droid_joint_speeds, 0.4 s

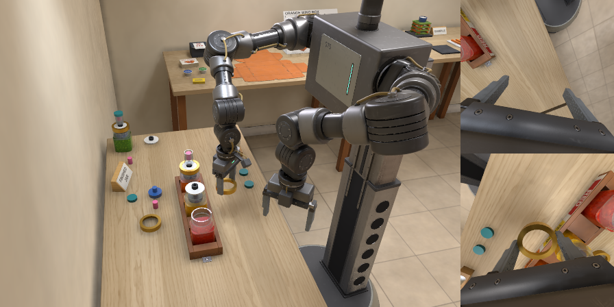R joints 90 -3 -121 85 -59 2 -133, 490 -12 975, 0 1 -100, 75 66 1, 72. L joints 111 44 -126 125 -64 1 -151, 429 310 1093, 0 0 -100, -68 73 0, 110. Torso joints 907. Base. Camera 838 982 1832, -28 -77 -57, -94 33 1

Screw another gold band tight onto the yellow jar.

[0.21, -0.07, 0.01, -0.55, -0.12, 0.47, -0.27, 0.42, 0.00, 0.00, 0.00, -0.01, 0.00, 0.00, -0.01, 0.00, 0.000, 0.000, 0.000, 0.000]
